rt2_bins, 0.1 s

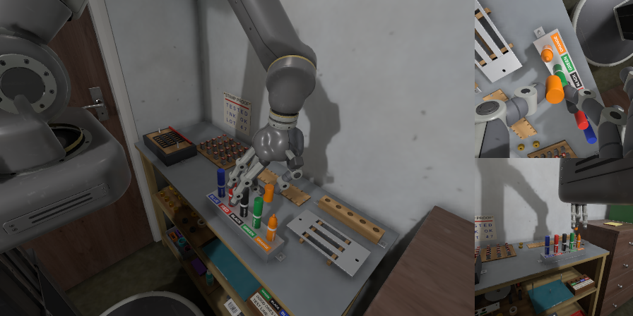R 443 -160 201, -4 3 -100, -85 53 5, 19, tips 0 -22 175, 30 95 176, 0 20 178, -30 94 177. Base. Camera 80 -430 584, 57 61 -55, 74 -67 2

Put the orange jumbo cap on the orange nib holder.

0 127 123 123 128 128 128 248 128 128 128 128 128 128 128 128 128 128 128 128 128 128 128
